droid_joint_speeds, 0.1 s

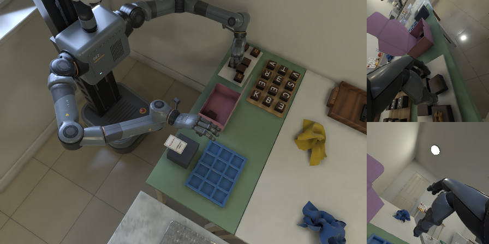R joints 74 56 -78 101 -20 -54 109, 722 -42 245, 85 14 -50, 50 7 86, 96, tips 17 -13 122, 29 106 123, 6 107 125, -18 107 121. L joints 19 76 -3 86 101 -77 -64, 562 491 55, 17 13 -98, -45 89 4, 38, tips 17 -9 124, 27 -83 125, 6 -44 75, -13 -40 67. Torso joints 477. Base. Camera 847 -447 1197, -22 36 -91, 79 61 5

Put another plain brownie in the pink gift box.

[0.00, 0.00, 0.00, 0.01, 0.00, 0.00, 0.00, 0.00, 0.000, 0.000, 0.000, 0.000, 0.000, 0.000, 0.000, 0.000, 0.000, 0.000, 0.000, 0.000, -0.11, -0.11, -0.04, -0.01, -0.08, 0.13, -0.09, 0.67, 0.000, 0.000, 0.000, 0.000, 0.000, 0.000, 0.000, 0.000, 0.000, 0.000, 0.000, 0.000, 0.001, 0.000, 0.000, 0.00]
